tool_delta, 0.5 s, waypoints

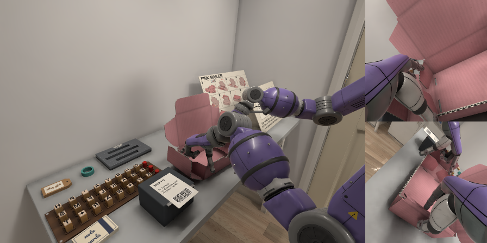R 191 398 706, -11 99 13, -78 -1 -62, 15, tips 15 26 125, 15 67 126, 7 44 73, -10 41 64. L 52 390 562, -9 99 9, 78 12 -62, 84, tips 14 19 120, 22 -116 120, 7 -43 74, -10 -40 66. Base. Camera 449, 0 39 92, 100 -1 0

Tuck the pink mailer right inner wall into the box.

R500500500500500500485t501511498i502490498m500500499r500500499 L499500471498500499501t500501500i500499500m500500500r500500499 B500500500
